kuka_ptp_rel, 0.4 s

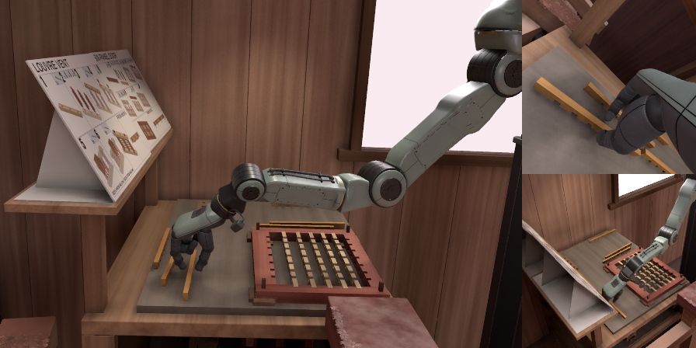R joints -13 41 58 -24 -65 19, 832 102 50, 2 -21 -98, 99 -10 5, 9, tips 19 36 149, 21 76 150, 8 52 90, -13 48 80. Torso joints 602. Base. Camera 764 1267 592, -8 -96 -26, -100 7 5

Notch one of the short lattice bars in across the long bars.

PTP_REL {A1 0.02, A2 -0.01, A3 -1.31, A4 -0.24, A5 1.22, A6 0.57}
GRIP(7.8)
SET_thumb({thumb_x -0.5, thumb_y 1.4, thumb_z 0.1})
SET_index({index_x 0.7, index_y -1.0, index_z -0.5})
